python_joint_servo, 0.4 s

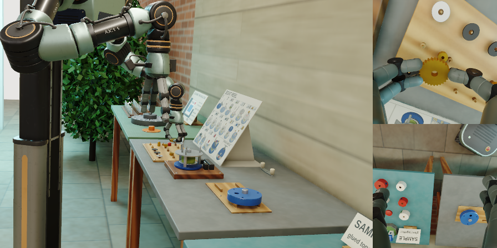R joints 0 54 125 59 -109 -91, 384 -370 349, 3 0 -100, -50 87 -1, 126, tips 0 -75 146, 12 74 147, -12 74 147. L joints -24 47 88 47 -64 -41, 284 504 80, 0 1 -100, -76 65 1, 31, tips 0 25 129, 12 -23 131, -12 -22 131. Torso joints 930. Base. Camera 617 -1448 519, -14 97 -18, 99 15 7
right.servo_j([0.004, 0.941, 2.181, 1.022, -1.894, -1.585])
right.gripper.move(0.126)
right.move_thumb(0.000, -0.075, 0.146)
right.move_index(0.012, 0.074, 0.147)
right.move_middle(-0.012, 0.074, 0.147)
left.servo_j([-0.426, 0.826, 1.543, 0.826, -1.125, -0.721])
left.gripper.move(0.031)
left.move_thumb(0.000, 0.025, 0.129)
left.move_index(0.012, -0.023, 0.131)
left.move_middle(-0.012, -0.022, 0.131)
torso.move(0.930)
base.move(0.000, 0.000, 0.000)

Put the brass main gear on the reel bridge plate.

right.servo_j([0.002, 0.944, 2.182, 1.025, -1.891, -1.583])
left.servo_j([-0.334, 0.677, 1.791, 0.645, -1.408, -1.050])
left.gripper.move(0.016)
left.move_thumb(0.000, 0.021, 0.128)
left.move_index(0.012, -0.019, 0.130)
left.move_middle(-0.012, -0.020, 0.130)
base.move(0.000, 0.000, 0.001)
